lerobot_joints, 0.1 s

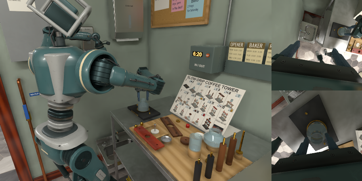R joints 67 21 -72 75 -113 92 -1, 536 -103 107, 2 1 -100, 77 -64 0, 55. L joints 136 46 -130 97 -60 65 -164, 512 226 349, 24 -19 -95, -40 -91 8, 110. Torso joints 444. Base. Camera -385 -722 566, 76 56 -33, 59 -81 -2
{"right_j1.pos": 66.7, "right_j2.pos": 21.0, "right_j3.pos": -71.8, "right_j4.pos": 74.7, "right_j5.pos": -113.5, "right_j6.pos": 91.6, "right_j7.pos": -0.7, "right_grip.pos": 50, "left_j1.pos": 135.8, "left_j2.pos": 45.6, "left_j3.pos": -130.1, "left_j4.pos": 97.3, "left_j5.pos": -60.4, "left_j6.pos": 65.3, "left_j7.pos": -163.9, "left_grip.pos": 100, "t1.pos": 444.0, "forward.pos": 0.0, "left.pos": 0.0, "turn_left.pos": 0.0}

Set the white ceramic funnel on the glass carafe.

{"right_j1.pos": 68.1, "right_j2.pos": 23.7, "right_j3.pos": -70.7, "right_j4.pos": 78.2, "right_j5.pos": -111.8, "right_j6.pos": 94.0, "right_j7.pos": -0.2, "right_grip.pos": 50, "left_j1.pos": 135.8, "left_j2.pos": 45.5, "left_j3.pos": -130.1, "left_j4.pos": 97.4, "left_j5.pos": -60.4, "left_j6.pos": 65.3, "left_j7.pos": -163.8, "left_grip.pos": 100, "t1.pos": 444.0, "forward.pos": 0.1, "left.pos": 0.1, "turn_left.pos": 0.0}
